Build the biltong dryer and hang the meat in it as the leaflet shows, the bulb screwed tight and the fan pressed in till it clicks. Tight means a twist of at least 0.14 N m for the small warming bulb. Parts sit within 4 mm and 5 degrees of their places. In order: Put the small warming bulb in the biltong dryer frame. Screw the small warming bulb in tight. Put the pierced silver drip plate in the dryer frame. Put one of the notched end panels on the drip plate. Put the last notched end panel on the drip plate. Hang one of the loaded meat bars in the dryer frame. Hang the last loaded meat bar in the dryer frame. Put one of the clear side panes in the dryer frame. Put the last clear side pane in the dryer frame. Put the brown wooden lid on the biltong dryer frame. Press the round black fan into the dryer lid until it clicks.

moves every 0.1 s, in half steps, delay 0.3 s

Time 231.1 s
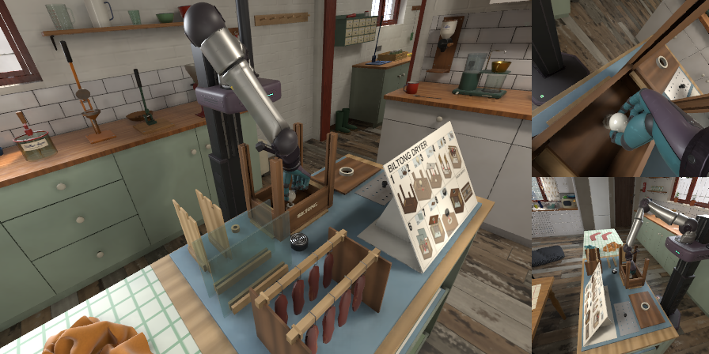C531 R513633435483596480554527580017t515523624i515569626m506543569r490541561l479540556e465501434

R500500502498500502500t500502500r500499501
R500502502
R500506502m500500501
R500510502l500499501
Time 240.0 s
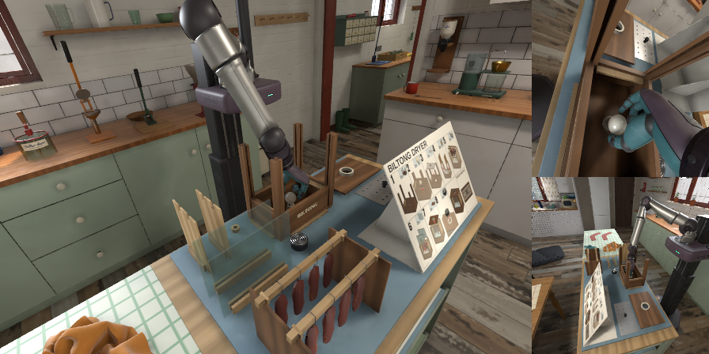C531 R514633435477597492591524534030t515516625i515578625m506543574r490540566l479539559e462498435

hold
hold
hold
hold
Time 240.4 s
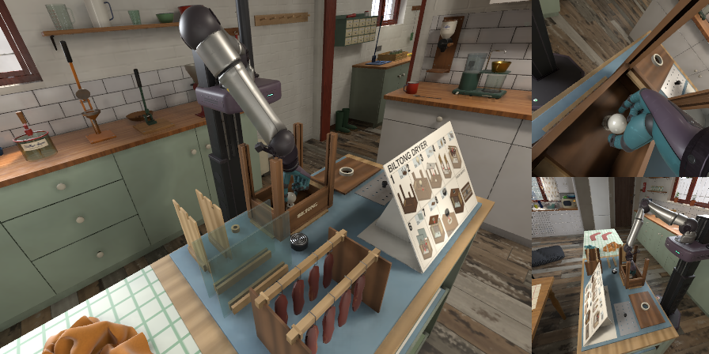C531 R513633435485597482560523577030t515516625i515578625m506543574r490540566l479539559e461503433

R499498504500494500500t500506500i500495500
R499498504500488500500
R499500504500484500500i500495500
R500500502500486500500t500501500i500495500
R500500502500494500500i500495500
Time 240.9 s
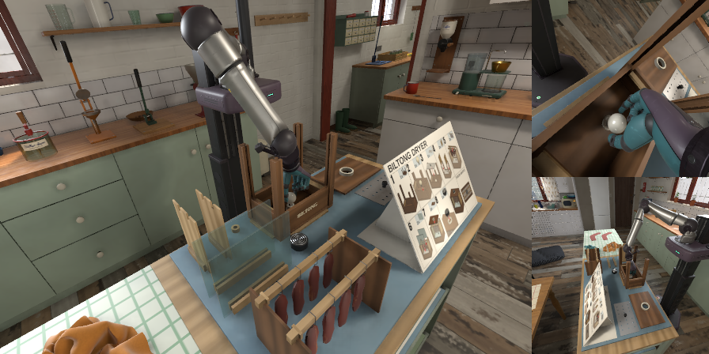C531 R514633435486597481554523581028t515517625i515577625m506543574r490540566l479539559e462503433

R500498502500506500500i500495500
R502498500498536500500i500495500
R502500498498568500500t500504499i500497499
R503500496498606500500t500510498i500493498m500500498r500501499l500500499
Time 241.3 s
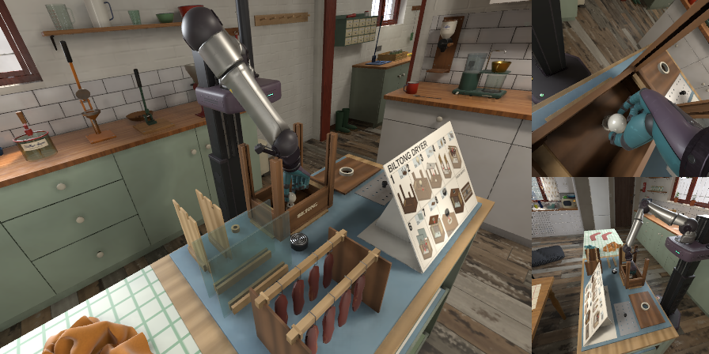C531 R514633435487597480548523584022t515520625i516571626m506543574r490540566l479539559e462504433

R503500494500634498500t501514497i501489497m501500497r500500497l500500497
R501498494500652498500t502515497i501488497
R501498492500660498500t503515497m500500497r500500497
R499498492498664500500i501488497m500500497r500500497l501501498
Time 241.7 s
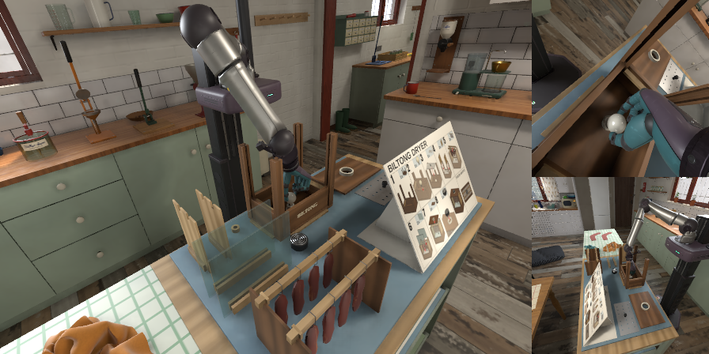C531 R514633435482597484570524567021t514520625i516569625m506543574r490540565l479539559e461502434

R497498491498664500500m500500497l501501498
R495498493498666500500m500500497r500500497l501501498e560482506
R493498495498664500500m500500497l500500498
R490498496498664500500m500500497r500501497l500500498
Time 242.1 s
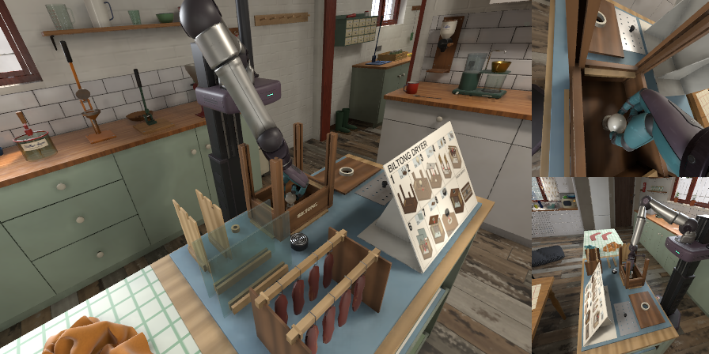C531 R514634434477597503597524493020t514521624i515568625m506544570r490540562l479540556e463496435

R488498498498664502500e561508500
R488498500500664502500m500500497l500501498e559514500
R489498502500664502500e545518496
R489498504500664502500m500501498r499501499e536524494
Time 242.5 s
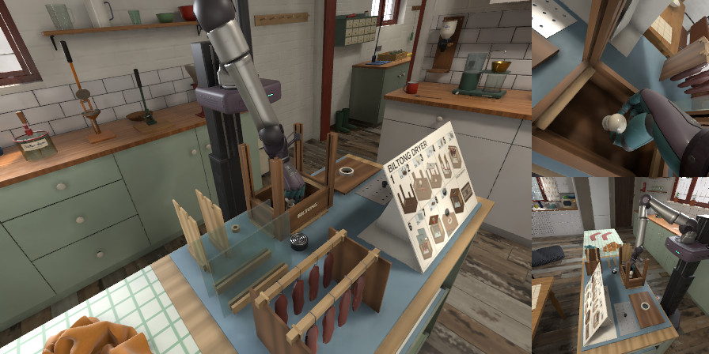C531 R514634434488597521556524420020t514521624i515568625m507544566r490540559l479540553e472494436

R491498507500664502500e524530492
R492498509500664502500e512534490
R492498511500664502500r500501499l500501499
R496498511502664500500
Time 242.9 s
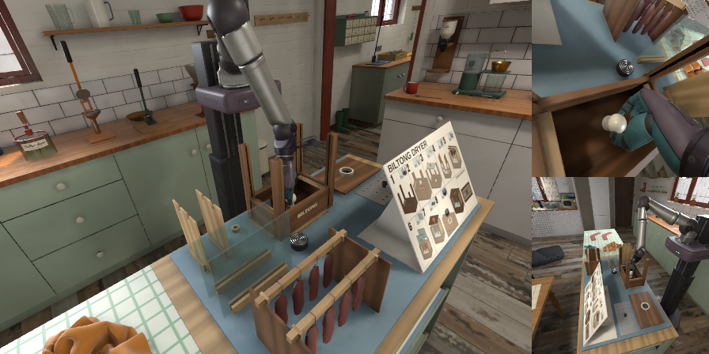C531 R513634433508597523473524407020t514521624i515568625m507544563r490541557l478541552e479497436

R496498511502664500500
R500500512502666500500
R502500513500662500500
R502498511500640500500
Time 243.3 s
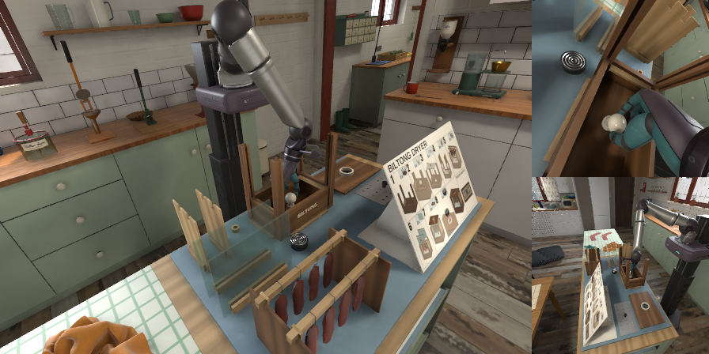C531 R512634434522597508411523462020t515521624i515568625m507545563r490542556l478542551e480502434

R503498509500612498500
R501498504502572498500
hold
R500498502
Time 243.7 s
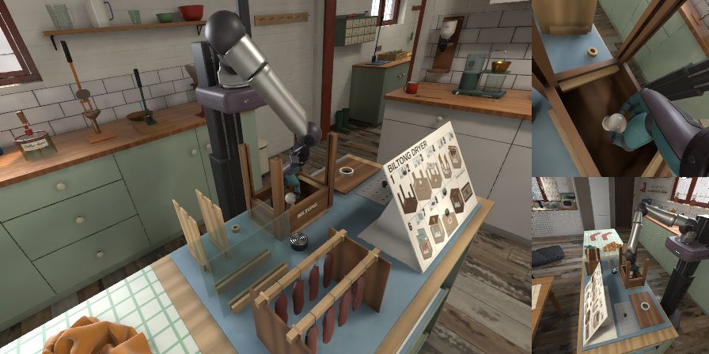C531 R512634435521597490409523535020t515521624i515568625m507545563r490542556l478542551e475507432

hold
hold
hold
R500498502500504500500t502507499i501494499
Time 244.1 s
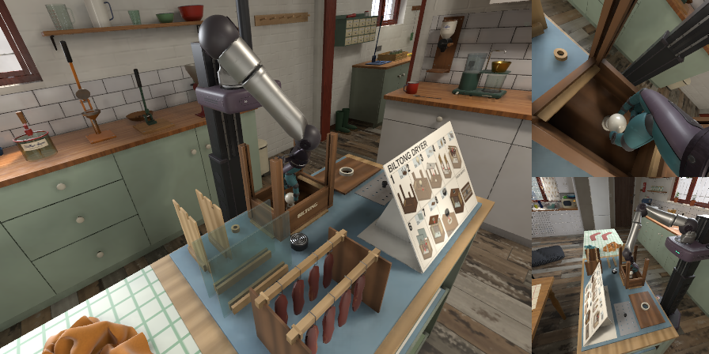C531 R513634435516597483430523567020t515521624i515568625m507545563r490542556l478542551e472509432

R500498502500502500500t500499500i500499500
R498498500500478500500t500498500i500502500
R496498499500444500500t500496500i500504500
R497498495500402500500t500494500i500509500m500499503r500499502l500499501
R497500493500370500500t500495500m500500506r500497503l501497503
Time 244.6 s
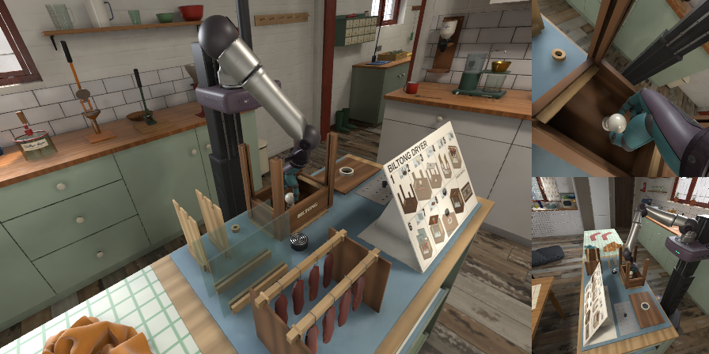C531 R513634435516597483431523569021t515520624i515568625m507545563r490542556l478542551e471509432

R499500492500350500500t500499500i500505500m500498507r500499506l501497504
R499500492500340500500m500500506r500499504l501498505e534470512
R501498492500338500500m500500505r500500503e526466513
R503498494500336500500t500501500m500501504r500500502e520464514
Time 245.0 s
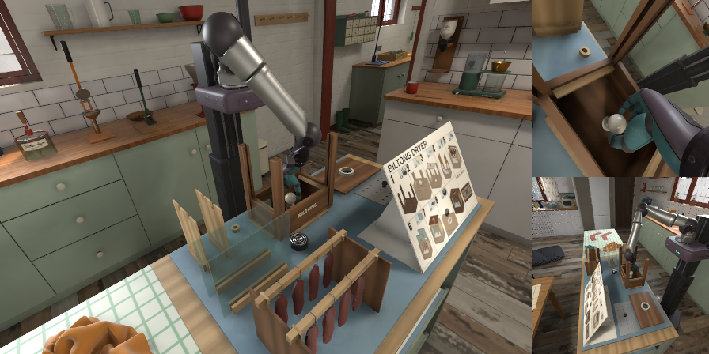C531 R512634434521597491410523536031t514514624i515576625m507544566r490541558l478541552e475507432

R505498495498336500500r500500502l500500502
R509498497498336500500r500500502e504466513
R510498500498338500500r500500502l500500502e488470508
R510498502500338500500r500500502e477474506
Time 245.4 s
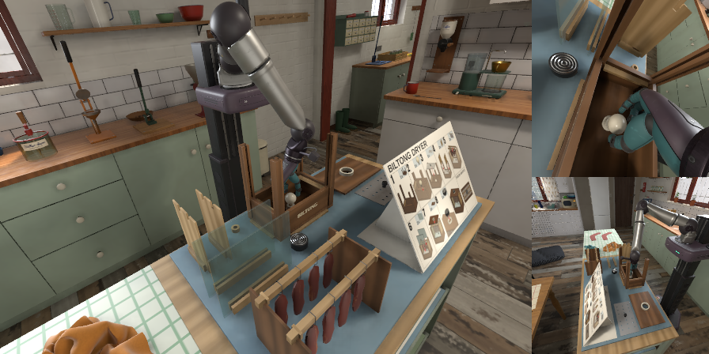C531 R512634433521597511415524454030t515515624i515578625m507544573r490540562l479539557e480502434

R508498503500338500500r500500502e463478504
R507498505500336500500e453484502
R505498507500336500500e443490500
R505498509500336500500
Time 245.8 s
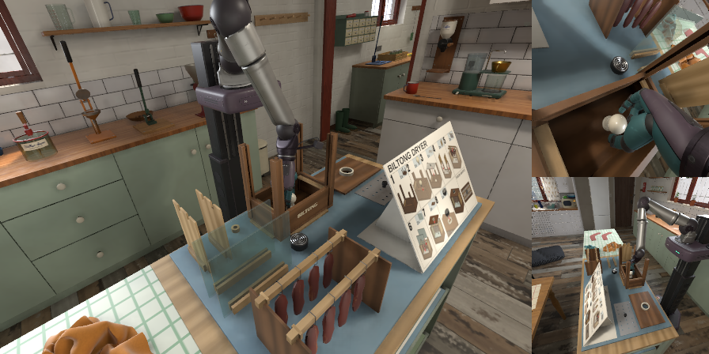C531 R513634433505597523482524405030t515515624i515578625m507544574r490540565l478539559e480497436

R503500509500336500500
R498500510500338500500
R496500510500338498500
R494500509500338498500
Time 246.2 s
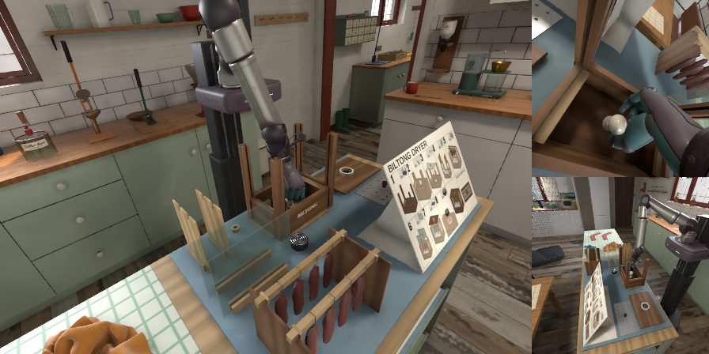C531 R514634434485597519563524426030t515515624i515578625m507544574r490540566l478539559e473494436

R493498507500338500500e447544489
R493498507500342500500e476544488
R493498505500362500500
R495498503502390500500
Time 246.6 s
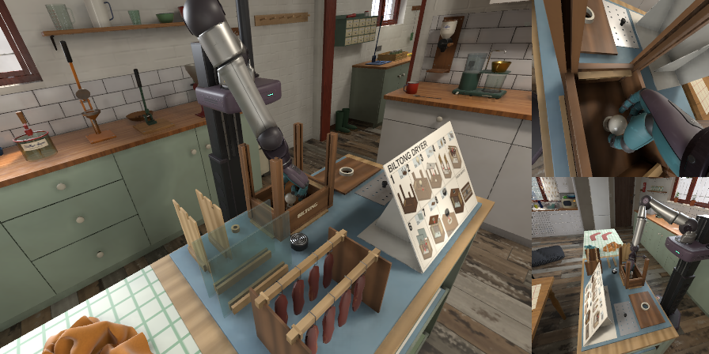C531 R514634435476597500597524502030t515515624i515578625m507544574r490540566l478539559e463497435

R497498504502430500500
R498498502
R500500502500486500500
R500500502
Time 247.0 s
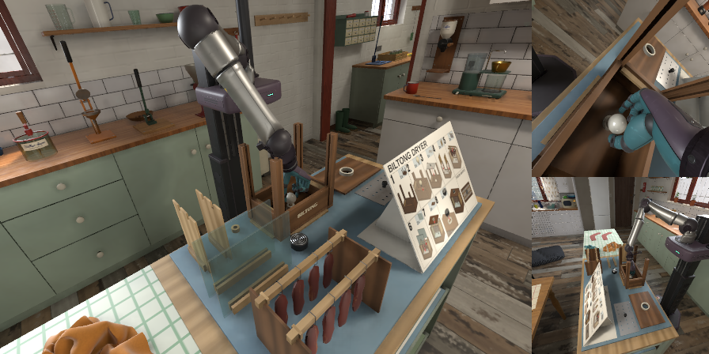C531 R514634435483597483567524570030t515515624i515578625m507544574r490540566l478539559e460503433

hold
hold
R498498502500494500500t500505500i500495500
R498498502500488500500
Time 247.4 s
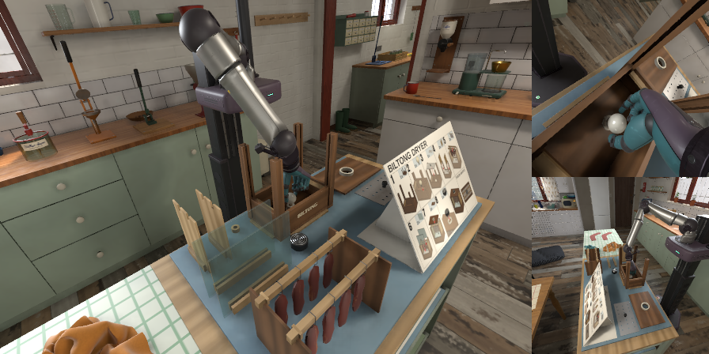C531 R514634435486597481555524580030t515515624i515578625m507544574r490540566l478539559e461504433

R497498504500484500500t500505500i500495500
R499500504500486500500t500504500i500495500
R500500502500494500500t500504500i500495500
R500500502500506500500t500499500i500495500
R502500500500536500500t500501500i500499500
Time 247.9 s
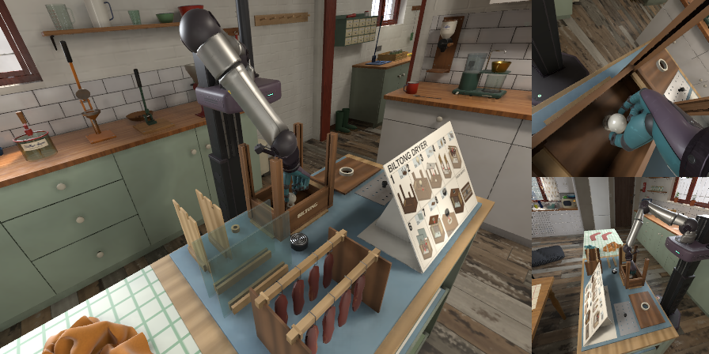C531 R513634435487597480551523583024t515520625i515573625m507544574r490540566l478539559e461504433

R502500498500568500500t501506499i501495499r500500499
R503500496500606500500t501513498i501491498m500500497r500500497l501501498
R503498496500634500500t501515497i501487497
R503498494500652500500t502514497i501488497m500500497r500500497l501501497
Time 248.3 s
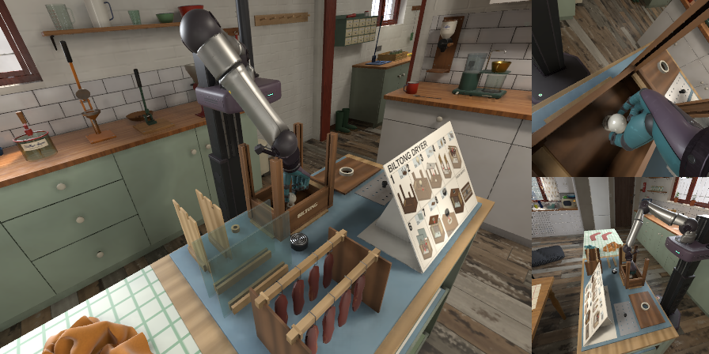C531 R514634435487597481552523582022t515519625i515570626m507544574r490540566l478539559e461504433

R503498492498660498500t503515497i502487497m500500497r500500497
R499498492498664498500i502487497m500500497l500500498
R497498491498666500500m500500497r500500497l500500498
R495498493498666500500m500500497l500500498e568478508
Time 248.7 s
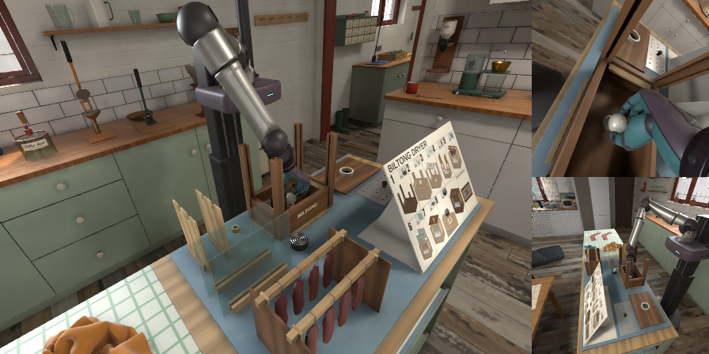C531 R514634435478597490586524544020t514521624i515569625m507544571r490540563l479540557e460500434

R493498493498664500500m500500497r500501497l500501498
R491498494498664502500
R489498496498664502500t504515497i501488497m500500497r500501498l500501498e568504504
R488498498500664502500e564510503
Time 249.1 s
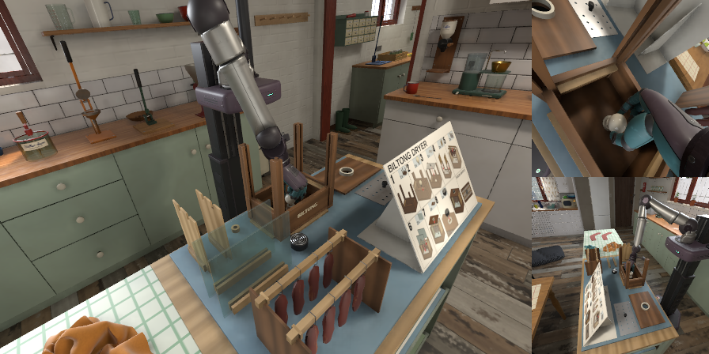C531 R514634434479597511589524462020t514521624i516568625m507544568r490540560l479540555e468495436

R487498502500664502500m500501498r500501498l500501498e547516498
R489498504500664502500e537522496
R489498506500664502500e523528494
R490498508500664502500t502515497r499502499e514532492
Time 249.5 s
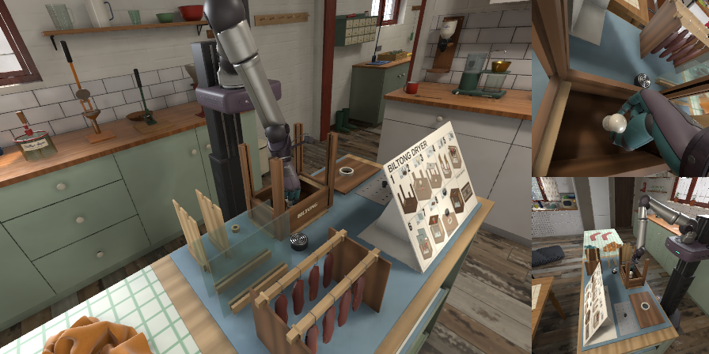C531 R513634433498597524516524404020t515521625i515568625m507544564r490541558l478541552e478495436

R492498511500664502500e496534487
R494498511502664500500
R496498511502664500500
R500498512502664500500
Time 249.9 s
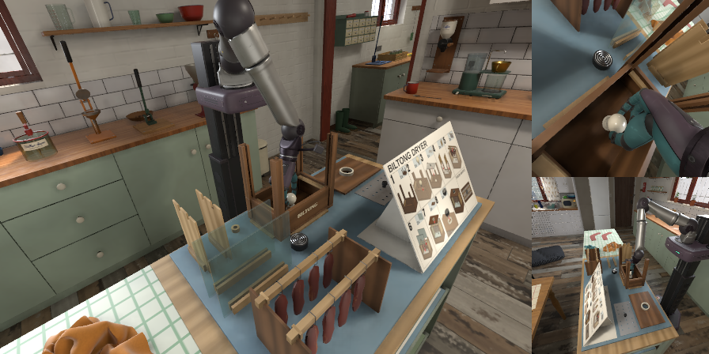C531 R513634433517597517436524427020t515521625i515568625m507545563r490542556l478542551e482499435

R502498513502662500500
R502498511502640500500
R503498509500612500500
R501498506500572500500
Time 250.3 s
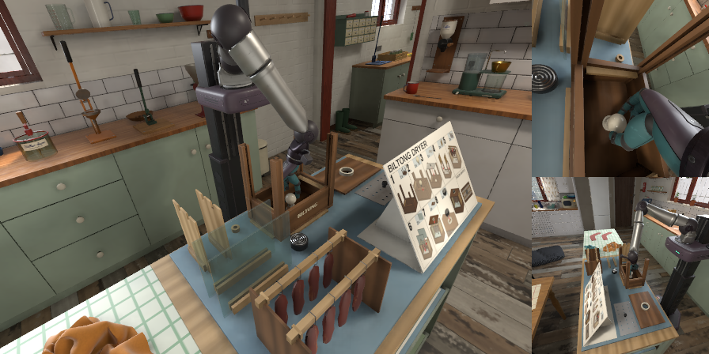C531 R512634434524597501403524493020t515521625i515568625m507545563r490543556l478542551e479504433

hold
R500498502
hold
hold
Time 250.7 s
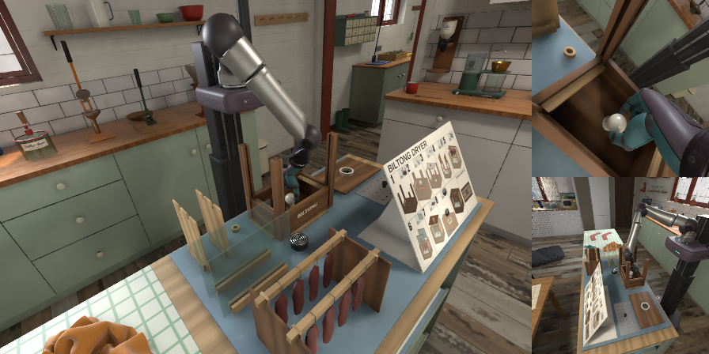C531 R513635435518597485423523560020t515521625i515568625m507545563r490543556l478542551e474508432

R500498502500504498500t501511498i501491498
R500498502500502498500t500504499i500497499
R498498502500478498500t500499500i500501500
R496498499500444500500t500497500i500503500
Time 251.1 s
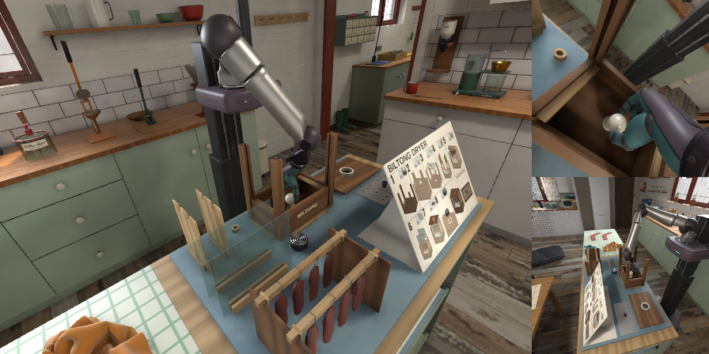C531 R513635435516597483430523568020t515521625i515568625m507545563r490543556l478542551e473508432

R496498497500402500500t500495500i500505500
R497498493500370500500t500494500i500509500m500499505r500498504l500498504
R499498492500350500500t500496500i500507500m500498507l500499503
R501498492500340502500t501500500m500498508r500498507l501498506
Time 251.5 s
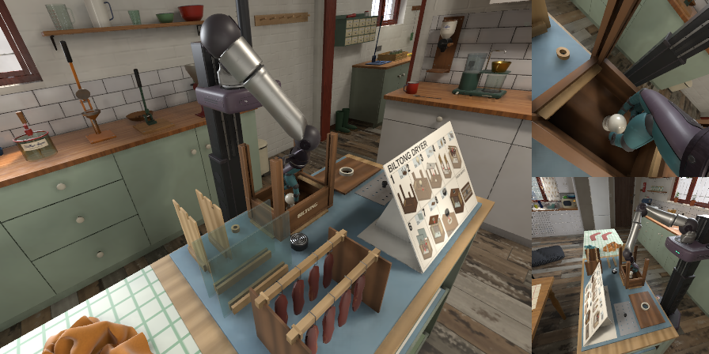C531 R512634435518597484425524562024t515518625i515569625m507545563r490543556l478542551e473508432

R501498492500338502500t500502500m499500506r500500504l500500503
R503498492500338502500r500500504l500500503e522466514
R505498493500338500500m500501502l500500502e512466514
R507498497500336500500r500500502e502470513
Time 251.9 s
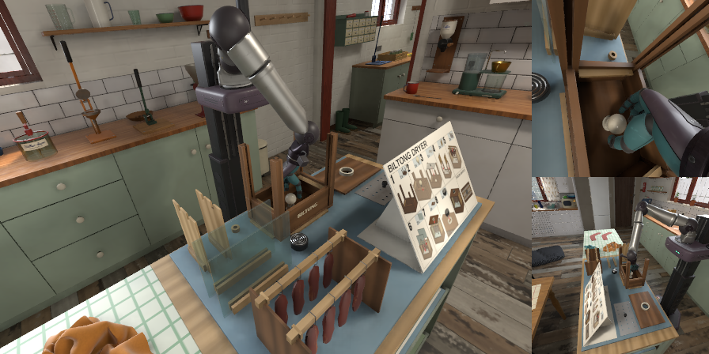C531 R512634434524597501403524495031t515514625i515578625m507543570r490541560l478541554e480504433

R508498499500336500500m500500501r500500502
R508498501500336500500l501500501e477476506
R508498503500338500500r500499501e459482501
R507498505500338500500r500499501l501499501
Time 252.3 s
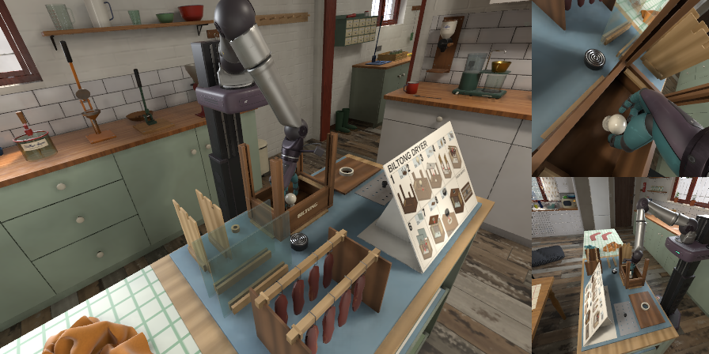C531 R513634433514597519443524422030t515515625i515578625m506544573r490541564l478540558e482498436

R507498507500338498500
R505500509500336498500
R503500509500336498500
R498500510500336498500
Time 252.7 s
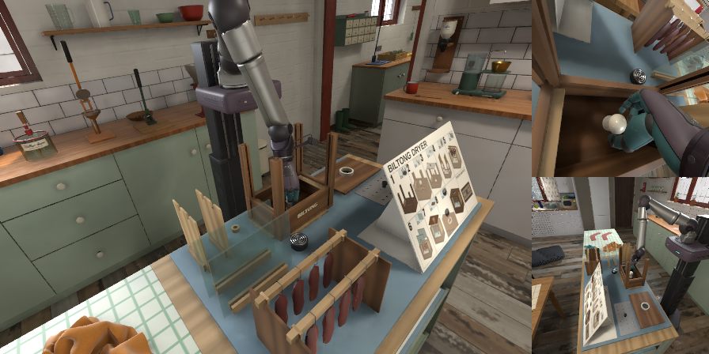C531 R514634433494597523525524406030t515516625i515578625m506544574r490540566l479540559e478495437

R496500510500336500500
R494500509500338500500e429540490
R493500507500338500500e443546488
R493498507500342500500e464548488
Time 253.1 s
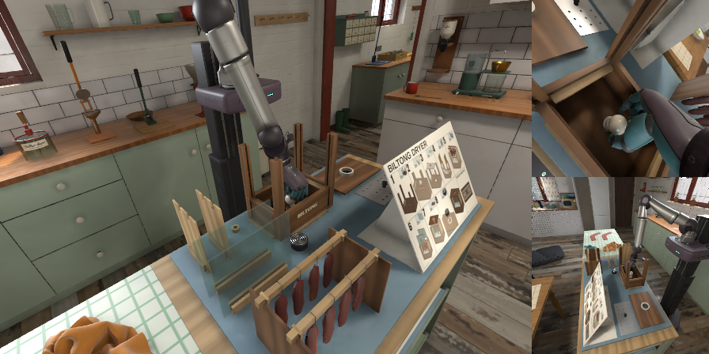C531 R515634434479597511589524460030t515516625i515578625m506544574r490540566l479539559e469495436

R493498505500362498500e488544488
R495498503502390500500
R496498501502430500500
R500498502
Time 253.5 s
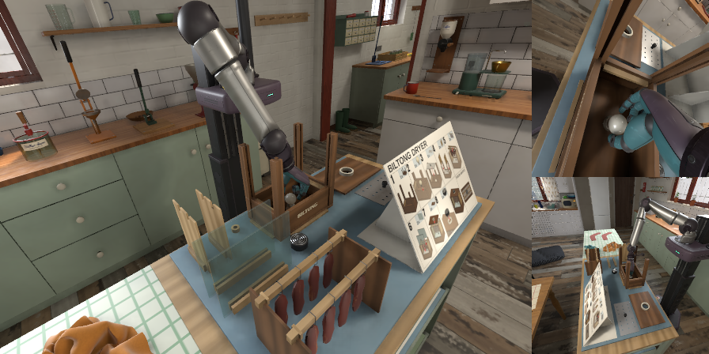C531 R514635435477597492591524534030t515516625i515578625m506544574r490540566l479539559e459501434

hold
hold
hold
hold
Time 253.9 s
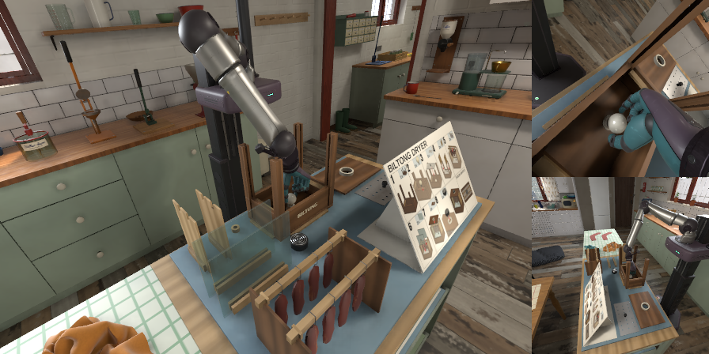C531 R514634435486597481556524579030t515516625i515578625m506544574r490540566l479539559e460505433

R500498502500494500500t500505500i500495500
R498498502500488500500
R498500502500484500500t500505500i500495500
R500500502500486500500t500505500i500495500
R500500502500494500500t500505500i500495500
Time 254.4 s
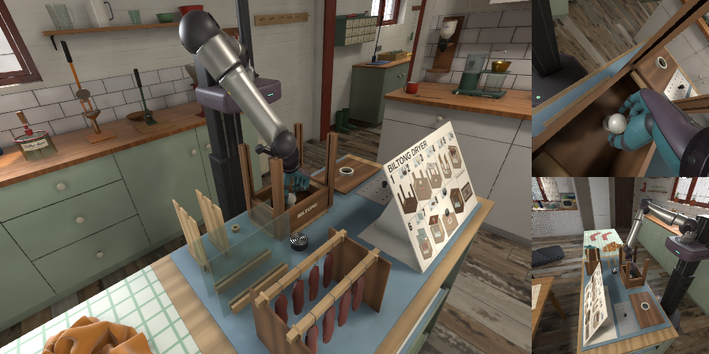C531 R514634435486597481554523581027t515518625i515576625m506544574r490540566l479539559e460505433

R500498502500506500500t500499500i500495500
R502498502500536500500i500494500
R502500500500568500500t500507499i500495499
R503500496498606500500t501517497i501489497m500500498r500500497l500500498
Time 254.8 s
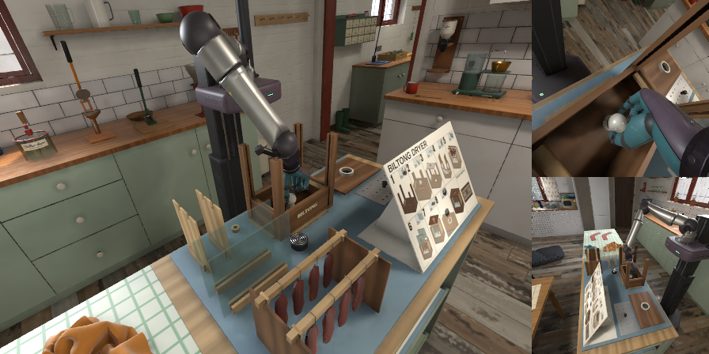C531 R513634435487597480549523584021t515521625i515571626m506544574r490540566l479539559e461506433

R503500494498634500500t502524494i502483494m500500497
R503498492498652498500t503523494i503481494m500500497r500500497l501500497
R503498492498660498500t503523494i503480494m500500497r500500497l501501497
R501498492498662498500m500500497r500500497
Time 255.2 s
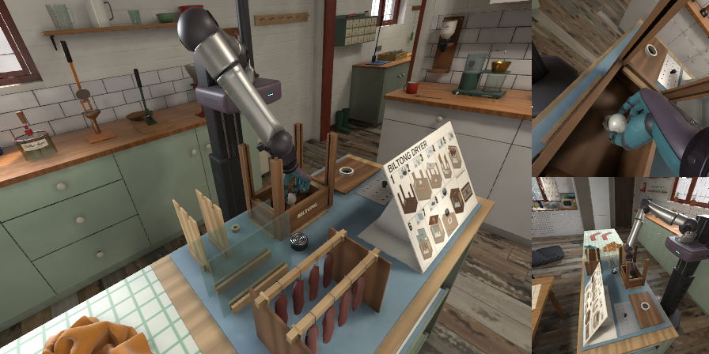C531 R514635435481597486576524561020t515521625i515569625m506544573r490540565l479539558e460504433

R497498491498664498500m500500497r500500497l500500498
R495498491498664500500i502481494m500500497r500500497l500500498e574478509
R493498493498664500500
R491498494498664502500m500500497r500501497l500501498
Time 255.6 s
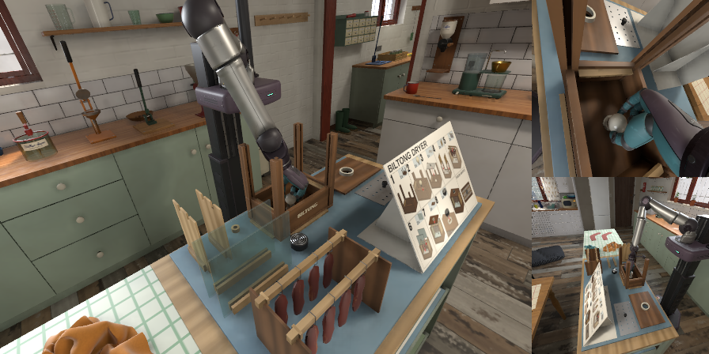C531 R514635434477597506596524482019t514522625i516568625m506544569r490540561l479540555e463497435

R489498496498664502500e572502504
R488498498498664502500m500500497l500501498e564508503
R488498500498664502500e551514501
R487498502500664500500m500501498r500501499l500501499
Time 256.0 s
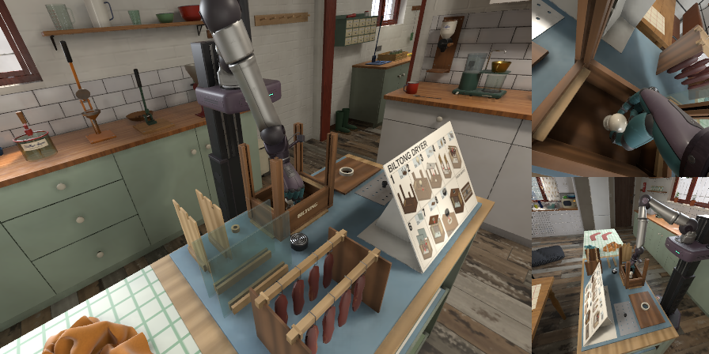C531 R514635434490597522546524415019t515522625i516568625m506544566r490540558l479540553e474495436

R489498506500664500500
R490498508500664500500
R492498511500664502500t503522494r500502499e496534487
R494498513502664500500
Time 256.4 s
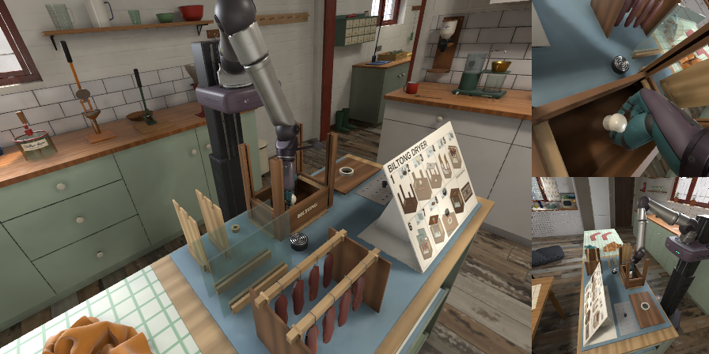C531 R513635433510597521463524410019t515522625i516568625m506544563r490541557l478541551e483497436

R496500513502664500500
R498498514502662500500
R502498514502662500500
R504498513502654500500
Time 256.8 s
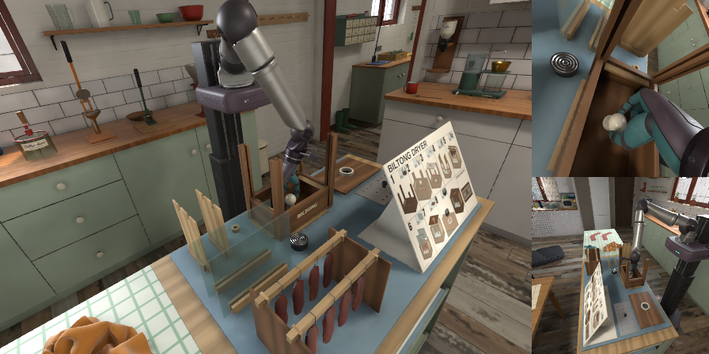C531 R512635434523597505407524473019t516522625i516568625m506545563r490543556l478542551e483501435

R504498511500644498500
R507498509500622498500
R505498507500596498500t506522494
R503498505502562498500
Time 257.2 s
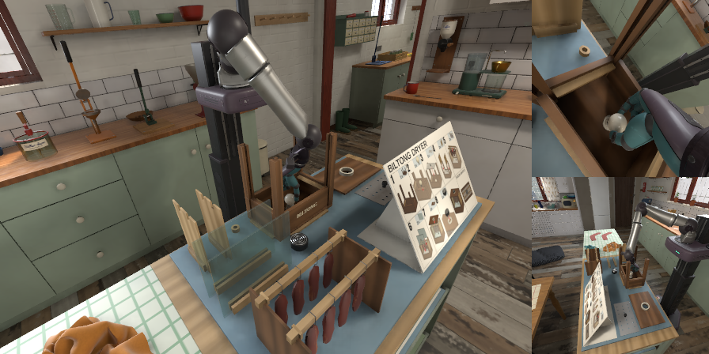C531 R512635434519597486418523553019t514522624i516568625m506545563r490543556l478542551e477506433

Rt511523495i501482495
R502498502500514498500
hold
Rt513523494
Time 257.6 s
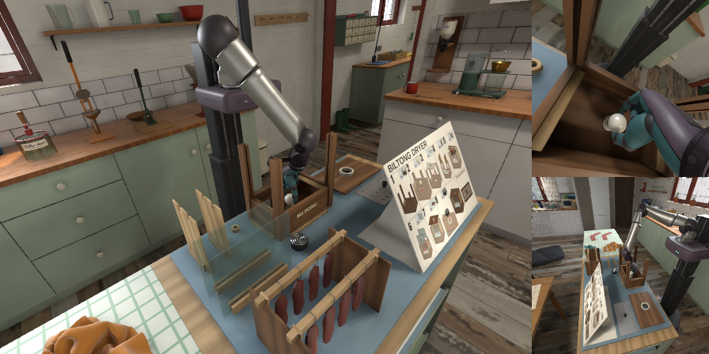C531 R512635435510597479454523586019t510522624i516568625m506545563r490543556l478542551e471508432

hold
R498498500500502500500
R498498500500516500500
R498498500500530500500t511524493i503481494
R500498502500544500500
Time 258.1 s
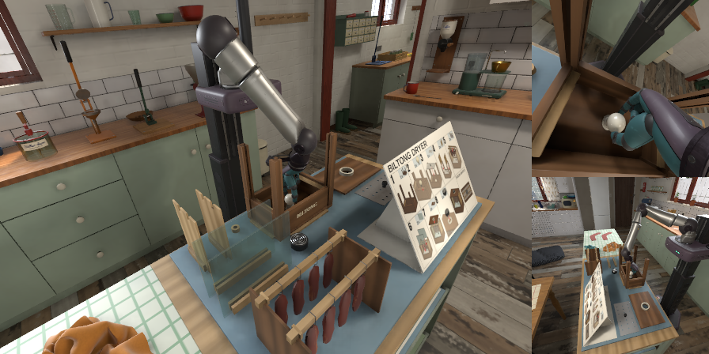C531 R513635435510597479457523587019t512522624i515568625m506545563r490543556l478542551e470509432

R498498500500546500500
R498498500498536500500
Rt513524493i501481494
hold
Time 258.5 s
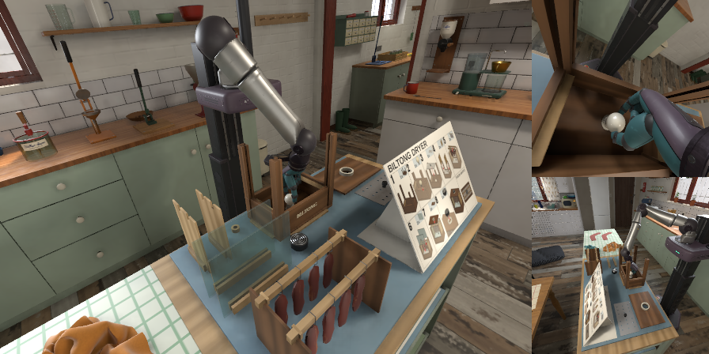C531 R513635435507597478465523591018t512523624i516568625m506545563r490543556l478542551e469509432

R492498501500504500500t515523493
hold
hold
Rt512518496i502486496
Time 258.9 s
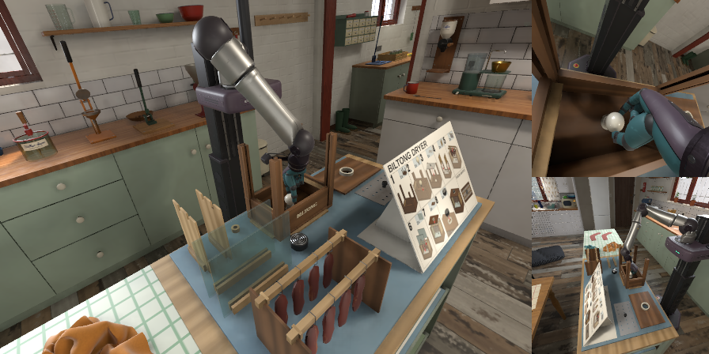C531 R514635435503597477482523596017t511524624i515567625m506545563r490543556l478542551e468509432

Rt504506499i500495499
Rt500499500i500501500
Rt501497500i500503500
Rt502496500i500505500
Rt504493500i500510500m500499505r500498504l500498504
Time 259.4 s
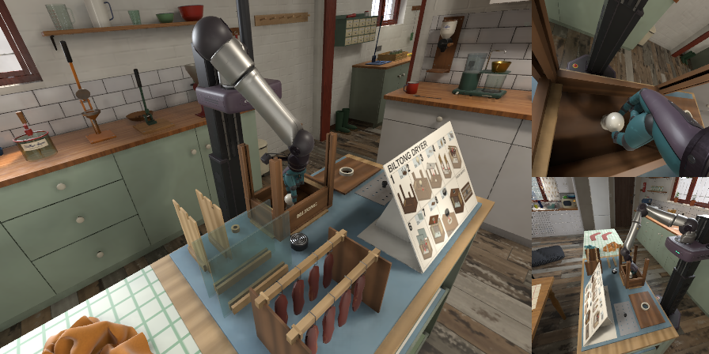C531 R514635435503597477483523596018t510523624i515567625m506545563r490543556l478542551e467509431

Rt505493500m500499506l500499503
Rt504496500i500505500m500500506r500498507l501498506
R500500500t502500500m500500506r500500504
Rm500500506r500500504l500500503
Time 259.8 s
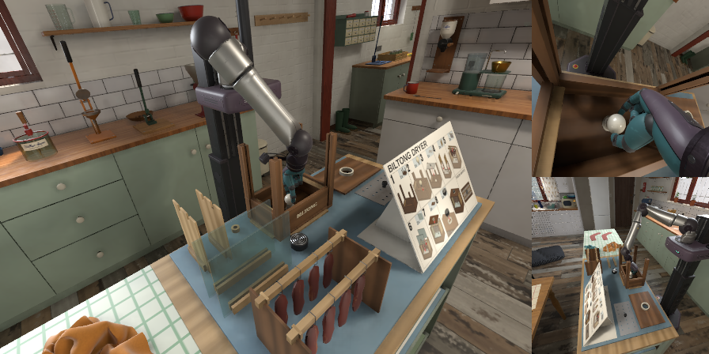C531 R513635435503597477483523596026t511518624i515573625m506544563r490543557l478541552e467509432

Rl500500502
Rr500500502l500500502
R500496502
R500484502r500499502
